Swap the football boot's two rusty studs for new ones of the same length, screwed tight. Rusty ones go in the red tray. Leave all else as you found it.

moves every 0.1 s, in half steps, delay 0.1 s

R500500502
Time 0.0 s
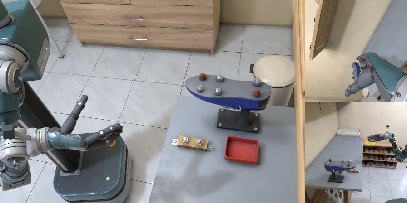C551 R444639359569487571571527435096t515488623i521606624m504606625r487607622l472604602e348708357

R500494502
R498482502e500482500
R498464504e500466500
R498448504e502452496
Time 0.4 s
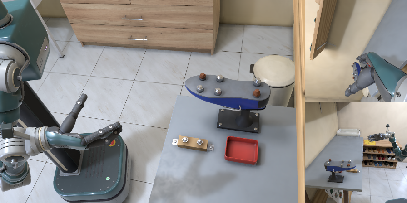C551 R444637359569487571571527435096t515488623i521606624m504606625r487607622l472604602e349707356

R500444504e504450490
R500450502e502452496
R500454502e500456502
R498454502e498456504
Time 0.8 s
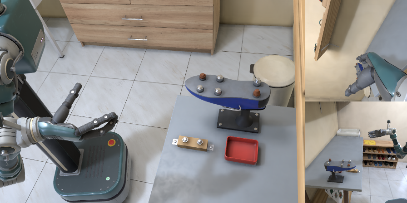C551 R444627359569487571571527435096t515488623i521606624m504606625r487607622l472604602e349697355

R498456502e496456506
R500470502e492464514
R500486504
hold
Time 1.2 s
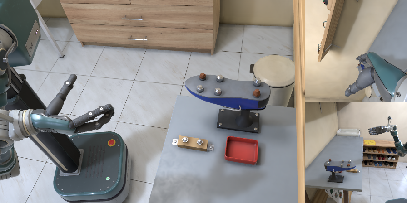C551 R444619359569487571571527435096t515488623i521606624m504606625r487607622l472604602e349688356

hold
hold
hold
hold
B503501498
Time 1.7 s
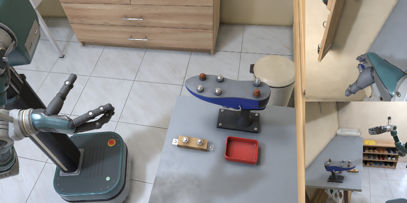C551 R444619359569487571571527435096t515488623i521606624m504606625r487607622l472604602e348688357

B511502493
B522505486
B534507479
B545509472
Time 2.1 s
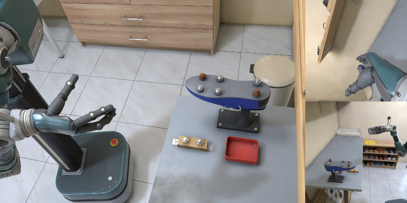C551 R446619358571487569570527433096t515488623i521606624m504606625r487607622l472604602e351688358

B553510467
B559511463
B562512462
B563512461
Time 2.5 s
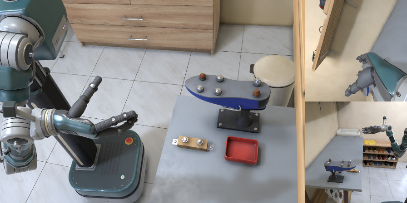C551 R461619353577487562563527427096t515488623i521606624m504606625r487607622l472604602e363688361

B561511462
B557510464
B551510467
B543509472
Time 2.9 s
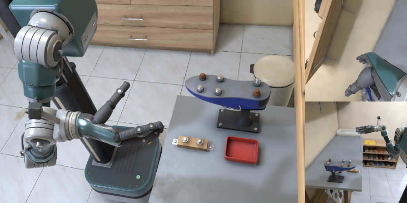C551 R476619346583488554555527421096t515488623i521606624m504606625r487607622l472604602e379688364

B534507478
B523504486
B511502493
hold
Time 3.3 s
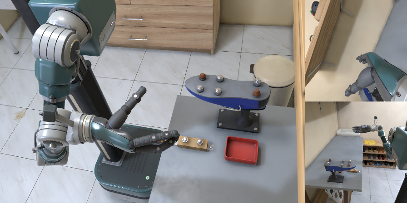C551 R483619341586488549551527418096t515488623i521606624m504606625r487607622l472604602e389688365

hold
hold
hold
hold
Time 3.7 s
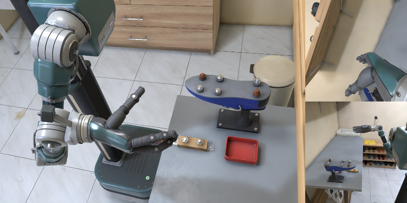C551 R482619341586487549551527418096t515488623i521606624m504606625r487607622l472604602e389688365

hold
hold
hold
E496505
E481524
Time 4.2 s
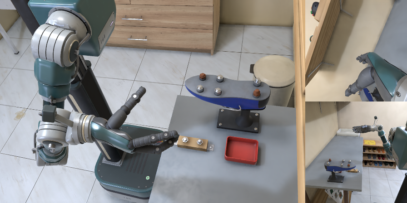C551 R482619341586487549551527418096t515488623i521606624m504606625r487607622l472604602e389688365

E463547
E452560
E459551
hold
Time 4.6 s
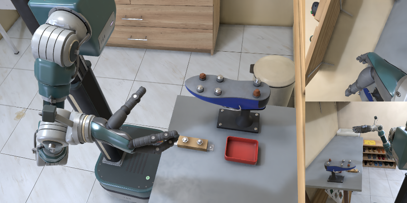C551 R482619341586487549551527418096t515488623i521606624m504606625r487607622l472604602e389688365

hold
hold
hold
hold
hold
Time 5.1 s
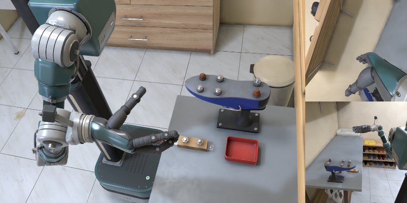C551 R482619341586487549551527418096t515488623i521606624m504606625r487607622l472604602e389688365

hold
Rm500497500
Ri498500500m500480498r500487501l500497502
Ri496500500m501453483r500460494l502476507
Ri495500500m502443459r502439468l506444494
Rm502459454r503448451l507438465
Ri498500500m501483466r502474452l505460454
